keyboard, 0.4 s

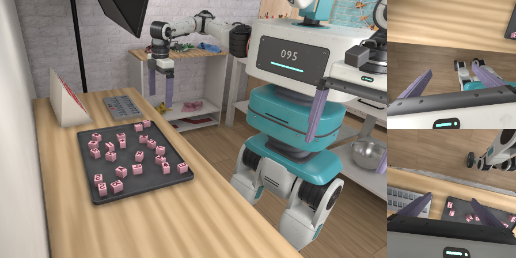R -109 414 1012, 0 100 0, 56 0 -83, 128. L 319 275 455, 0 100 0, -69 0 73, 128. Base. Camera 530, 3 48 88, 100 -6 0

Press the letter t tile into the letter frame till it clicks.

B 11 0 -0.2
